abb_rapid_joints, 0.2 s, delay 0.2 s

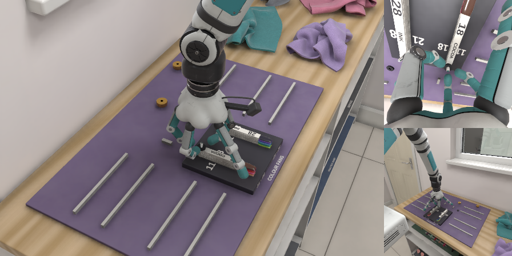R joints -5 48 107 0 25 -42, 555 48 46, 0 0 -100, 68 73 0, 28, tips 0 -22 132, 113 -37 129, 13 18 133, -13 17 132, -111 -36 131. Torso joints 753. Base. Camera 301 686 713, 30 -68 -67, -92 -40 1
MoveAbsJ [-5.5,47.9,106.9,0.0,25.2,-41.7], vmax, fine, tool0;
g_MoveTo 27.5;
Set_thumb [0.0,-21.7,132.3];
Set_index [112.5,-36.5,129.1];
Set_middle [13.2,17.8,132.5];
Set_ring [-12.7,17.2,132.4];
Set_little [-111.2,-36.2,130.7];
Set_torso [752.9];
Set_base [0.0,0.0,0.0];

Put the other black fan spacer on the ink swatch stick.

MoveAbsJ [-2.2,45.1,106.5,-0.2,28.4,-71.9], vmax, fine, tool0;
g_MoveTo 27.3;
Set_thumb [0.0,-21.5,132.3];
Set_index [112.2,-36.8,129.4];
Set_middle [13.2,17.9,132.5];
Set_ring [-12.3,17.1,132.4];
Set_little [-112.9,-36.6,129.0];
